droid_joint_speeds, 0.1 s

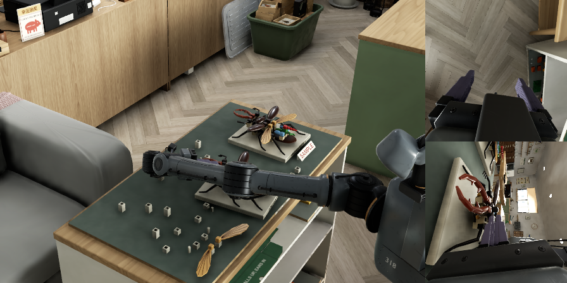R joints 94 39 117 43 3 116 24, 198 -746 954, -92 34 -20, -22 -2 97, 3. L joints 22 -10 -37 90 13 -114 26, 462 -38 707, 0 0 -100, 0 -100 0, 94. Torso joints 251. Base. Camera 1135 634 2110, -47 -70 -54, -84 55 2

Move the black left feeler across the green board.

[0.00, 0.00, 0.00, -0.01, 0.00, 0.01, 0.00, 1.00, 0.00, 0.00, 0.00, 0.00, 0.00, 0.00, 0.00, 0.00, -0.001, 0.000, 0.000, 0.00]
